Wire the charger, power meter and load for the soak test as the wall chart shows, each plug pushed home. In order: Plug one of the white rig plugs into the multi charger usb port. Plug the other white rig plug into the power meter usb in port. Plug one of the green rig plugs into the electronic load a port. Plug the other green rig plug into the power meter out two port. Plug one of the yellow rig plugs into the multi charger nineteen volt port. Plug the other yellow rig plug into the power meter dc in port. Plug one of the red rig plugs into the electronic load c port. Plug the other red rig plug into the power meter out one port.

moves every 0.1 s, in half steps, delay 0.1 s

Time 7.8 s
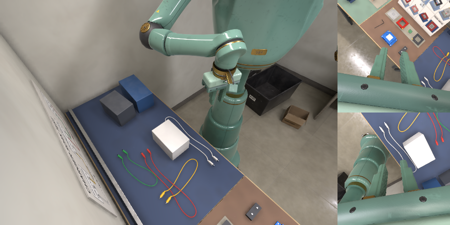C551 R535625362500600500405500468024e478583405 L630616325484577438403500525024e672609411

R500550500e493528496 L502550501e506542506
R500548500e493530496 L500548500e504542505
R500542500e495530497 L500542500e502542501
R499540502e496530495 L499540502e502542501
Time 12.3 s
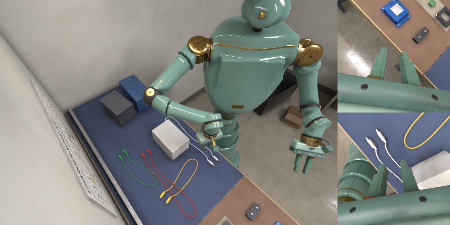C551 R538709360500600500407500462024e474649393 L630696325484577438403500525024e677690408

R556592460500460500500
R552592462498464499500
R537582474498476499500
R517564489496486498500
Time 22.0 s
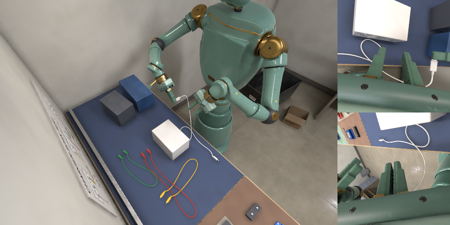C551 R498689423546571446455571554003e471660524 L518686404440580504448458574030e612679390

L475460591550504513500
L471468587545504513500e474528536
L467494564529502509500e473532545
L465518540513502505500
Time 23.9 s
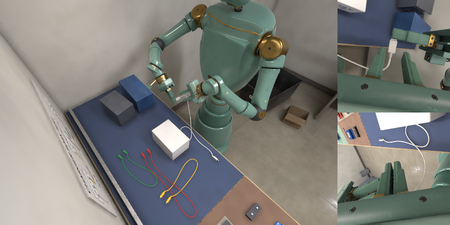C551 R497689423546571446455571554003e471660524 L507684426433567532454429554030e603686400

L477528517502500501500
L477524513
L479522509
L487512507
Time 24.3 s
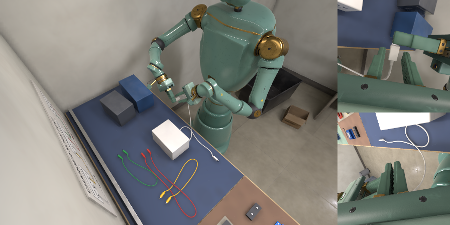C551 R497689423546571446455571554003e471660524 L502690430433567533455428553030e601689406

L495504504
hold
hold
hold
hold
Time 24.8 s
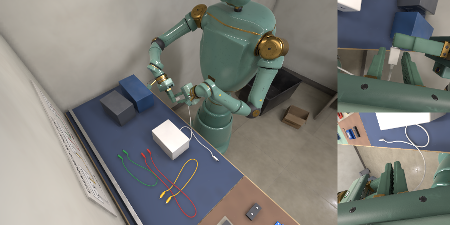C551 R497689423546571446455571554003e471660524 L501691430433567533455428553030e600690407

L500498500
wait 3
L500498500500500500470
hold
hold
R502500501
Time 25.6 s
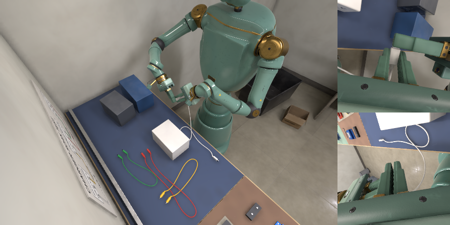C551 R497689423546571446455571554003e471660524 L501691430433567533455428553015e600690407

hold
hold
R502500501500500500521
hold
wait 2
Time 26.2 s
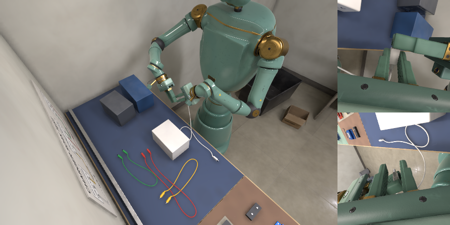C551 R497689423546571446455571554024e471660525 L501691430433567533455428553015e600690407

R491490504
R474472513
R455470528502502508500
R441484545506508522500
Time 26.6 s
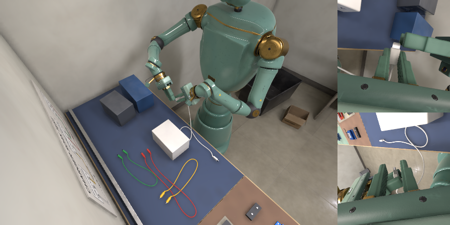C551 R494686425545571446454570555024e470658526 L501691430433567533455428553015e600690407

R434502558510510535500 L506508494496500495500
R437516561510512544500 L515524481488500489500
R439524562510510549500 L525544463479500484500e509496487
R441528563509508550500 L534562450471500478500e515496485
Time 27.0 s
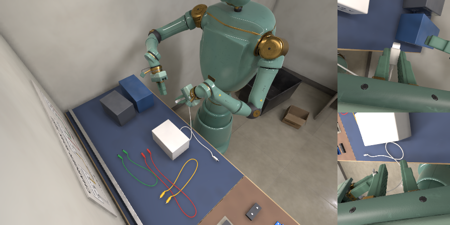C551 R480687437520583448443553563024e466652535 L502694427437572529451434557015e600689406

R439528562507506554500 L541574441465498472500
R439524562505504553500 L544578435464498469500
R441522562504502552500 L545580429463498468500
R442520560502500551500 L545580429461500467500
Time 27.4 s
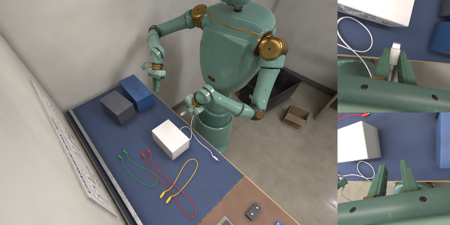C551 R467692450485586452430525567024e466650547 L511710414452587509440460570015e604688402

R451518553502496547500 L544578431463500468500
R458514543501496539500 L540578435464500469500
R473508529499498527500 L527568446473500478500
L507556463484500487500
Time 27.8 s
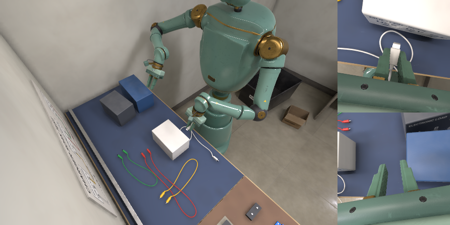C551 R457696460460578452425502566024e469651558 L520727400473595485436494576015e605687400

L498536478
L496516491
R500500500
hold
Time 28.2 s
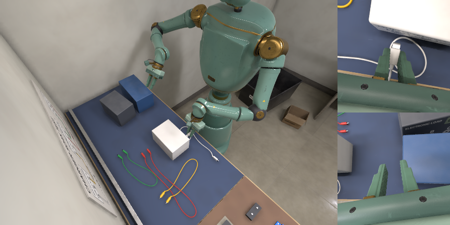C551 R456696461458577451425500566024e469651559 L519734396476595481435499576015e604687400

hold
L500498500498500499500
L500502500
L497516496500500500500
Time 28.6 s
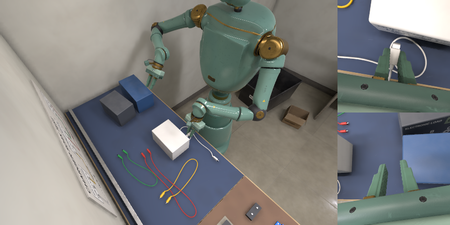C551 R456696461458577451425500566024e469651559 L519734396477595480435500576015e604687400

L493528492503500499500
L490526490
L489516492
L490506493
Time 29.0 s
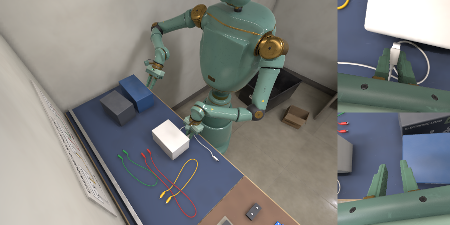C551 R456696461458577451425500566024e469652559 L518739394477596481435500576015e602687401

L490500493
L491498491
L490498490
L487498491
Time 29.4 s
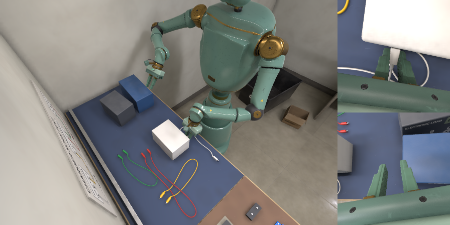C551 R456696461458577451425500566024e469651559 L516739393477596481435500576015e601686401

L487498491
L489498492
hold
hold
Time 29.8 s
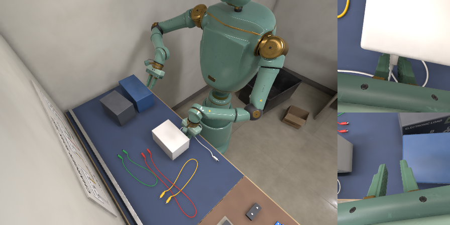C551 R457696461458577451425500566024e469652559 L515739391478596481435500576015e599686400

L494498494
L492498493
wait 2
L497498501
L503498504
L503498506
